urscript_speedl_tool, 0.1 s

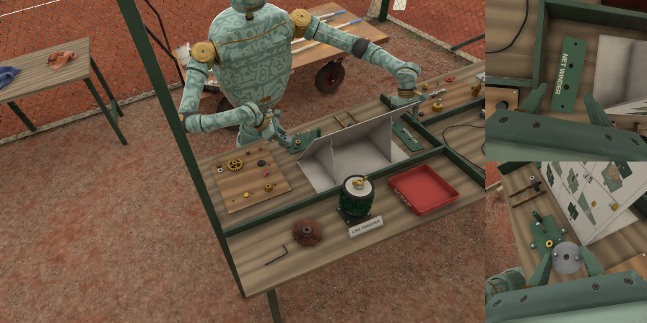R 44 923 955, 64 76 5, 8 0 -100, 53. L 565 974 1029, 6 95 -30, -98 0 -22, 71. Base. Camera 1025, -11 73 67, 99 15 0

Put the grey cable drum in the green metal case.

speedl(in_tool([0.169, -0.125, 0.115, -0.16, -0.01, 0.17]), a=5) # right
rq_move(151) # right
speedl(in_tool([0.000, 0.000, 0.000, 0.00, 0.00, 0.00]), a=5) # left
rq_move(90) # left
set_base([0.000, 0.000, 0.00])
